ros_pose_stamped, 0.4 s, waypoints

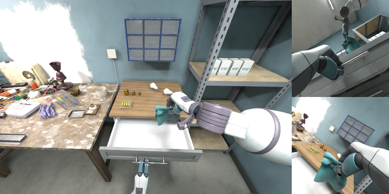R 658 -137 996, 45 13 -89, 85 25 47, 2, tips 35 47 154, 30 73 156, 6 64 153. L 511 5 712, 98 -11 -14, -14 1 -99, 0, tips 23 -51 152, 31 -68 156, 7 -58 151. Base. Head 0 37. Camera 224 0 1403, 80 0 -60, 0 -100 0
right_pose: {position: {x: 0.6583, y: -0.1374, z: 0.9958}, orientation: {x: 0.582, y: 0.777, z: 0.190, w: 0.146}}
right_gripper: {position: 0.0017}
right_thumb: {thumb_x: 0.0345, thumb_y: 0.0466, thumb_z: 0.1537}
right_index: {index_x: 0.0300, index_y: 0.0731, index_z: 0.1557}
right_middle: {middle_x: 0.0061, middle_y: 0.0644, middle_z: 0.1528}
left_pose: {position: {x: 0.5112, y: 0.0051, z: 0.7118}, orientation: {x: -0.505, y: 0.560, z: -0.492, w: 0.435}}
left_gripper: {position: 0.0000}
left_thumb: {thumb_x: 0.0235, thumb_y: -0.0514, thumb_z: 0.1518}
left_index: {index_x: 0.0307, index_y: -0.0684, index_z: 0.1560}
left_middle: {middle_x: 0.0066, middle_y: -0.0580, middle_z: 0.1511}
base: {forward: 0.0000, left: 0.0000, turn_left: 0.000}
head: {pan: 0.000, tilt: 0.648}

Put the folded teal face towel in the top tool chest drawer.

right_pose: {position: {x: 0.6605, y: -0.1339, z: 0.9960}, orientation: {x: 0.552, y: 0.799, z: 0.193, w: 0.136}}
right_gripper: {position: 0.0002}
right_thumb: {thumb_x: 0.0236, thumb_y: 0.0618, thumb_z: 0.1487}
right_index: {index_x: 0.0297, index_y: 0.0583, index_z: 0.1505}
right_middle: {middle_x: 0.0066, middle_y: 0.0624, middle_z: 0.1519}
left_pose: {position: {x: 0.5109, y: 0.0055, z: 0.7119}, orientation: {x: -0.504, y: 0.560, z: -0.492, w: 0.436}}
left_gripper: {position: 0.0202}
left_thumb: {thumb_x: 0.0220, thumb_y: -0.0344, thumb_z: 0.1529}
left_index: {index_x: 0.0300, index_y: -0.0815, index_z: 0.1545}
left_middle: {middle_x: 0.0066, middle_y: -0.0753, middle_z: 0.1531}
base: {forward: -0.0001, left: 0.0000, turn_left: 0.000}
